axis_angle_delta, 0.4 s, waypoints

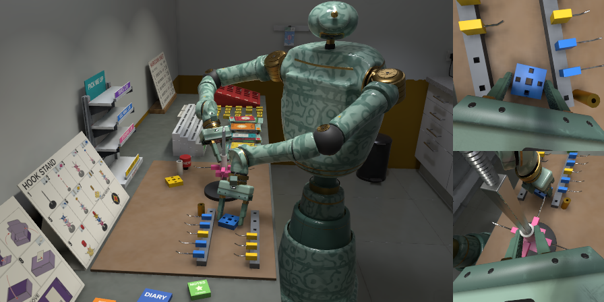R 423 -168 950, 18 69 -70, 97 -26 0, 24. L 551 17 827, 39 17 -91, 38 -92 0, 67. Base. Camera 1326 878 1549, -61 -69 -38, -75 66 0

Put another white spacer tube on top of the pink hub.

right position: 0.0 0.0 0.0; gripper: 4.5
left position: 0.0 0.0 0.0; rotation: 0.85 -0.39 -0.36 0.1; gripper: 2.7
base: 0.0 0.0 0.0
